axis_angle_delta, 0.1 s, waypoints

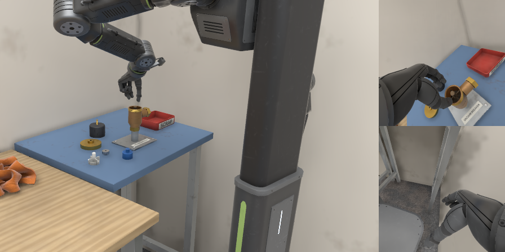R 106 -242 635, -7 36 -93, 98 -15 -13, 81, tips 13 -10 103, 18 89 104, 3 90 105, -11 90 102, -24 88 86. L 432 86 995, 1 -16 -99, -100 -2 0, 33, tips 12 -16 105, 20 -62 106, 6 -61 106, -8 -34 55, -18 -32 50. Base. Camera -701 929 1402, 67 -66 -34, -69 -72 6

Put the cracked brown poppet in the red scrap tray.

right position: 0.0 0.0 0.0
left position: 0.1 -0.1 -0.6; gripper: 1.7; thumb: 0.0 -0.7 0.0; index: 0.0 0.9 0.0; middle: 0.0 0.8 0.0; ring: 0.0 0.0 0.0; little: 0.0 0.0 -0.1
base: 0.1 0.0 0.0
